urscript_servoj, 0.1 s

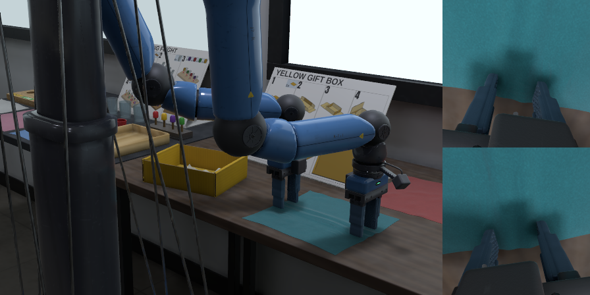R joints 19 -4 94 0 -90 -107, 394 -323 19, 0 0 -100, 100 -3 0, 48. L joints -45 17 69 0 -85 -48, 402 -105 19, 0 -1 -100, -100 4 0, 44. Torso joints 757. Base. Camera -687 -894 553, 70 65 -29, 68 -73 1
servoj([0.3317, -0.0658, 1.6445, 0.0023, -1.5743, -1.8689]) # right
rq_move(126) # right
servoj([-0.7816, 0.2909, 1.2014, 0.0038, -1.4870, -0.8321]) # left
rq_move(135) # left
set_torso([0.757])
set_base([0.000, 0.000, 0.0000])

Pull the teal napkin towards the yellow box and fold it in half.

rq_move(137) # right
rq_move(136) # left
set_base([0.000, 0.000, -0.0001])
